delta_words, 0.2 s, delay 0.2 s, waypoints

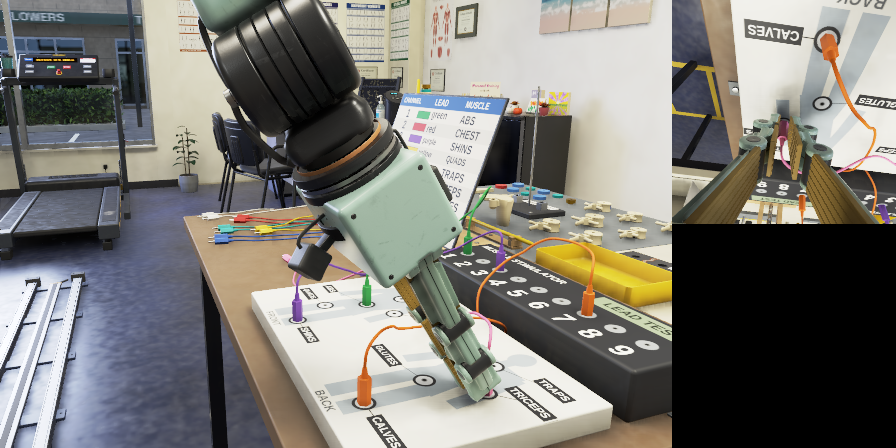R 131 277 500, 50 85 18, -34 0 94, 12. Base. Camera 1117, 0 25 97, 100 0 0

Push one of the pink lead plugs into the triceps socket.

R right 0 tipleft 1 open 10 B500500500
